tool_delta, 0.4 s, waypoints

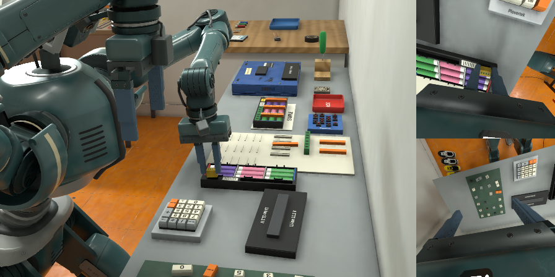R -101 250 680, 0 100 0, 22 0 98, 110. L -16 525 1060, 10 99 -2, -97 10 20, 24. Base. Camera 577, -2 39 92, 100 4 0

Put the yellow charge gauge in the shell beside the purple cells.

R500500500 L497501505504501500476 B500500500
